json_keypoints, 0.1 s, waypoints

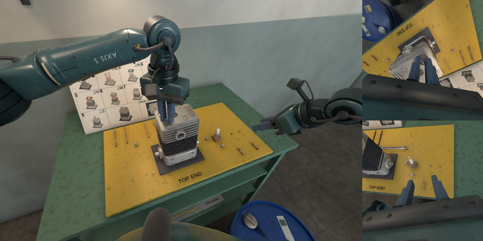R 451 -315 169, 58 33 -74, 50 -87 0, 40. L 449 -12 230, 0 1 -100, 51 86 0, 12. Base. Head -7 41. Camera 113 -10 513, 75 -9 -66, -12 -99 0
{"right": {"points": [380.8, -354.9, 258.0, 435.6, -289.4, 168.6, 465.4, -341.2, 168.8]}, "left": {"points": [449.1, -13.0, 349.7, 457.2, 1.4, 229.7, 441.0, -26.2, 229.6]}, "base": [0.0, 0.0, 0.000], "head": [-0.124, 0.720]}

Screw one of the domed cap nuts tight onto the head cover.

{"right": {"points": [381.2, -355.0, 258.6, 435.4, -289.2, 169.0, 465.6, -340.9, 169.3]}, "left": {"points": [449.2, -13.7, 350.2, 459.7, 5.2, 230.3, 438.5, -31.1, 230.1]}, "head": [-0.136, 0.720]}
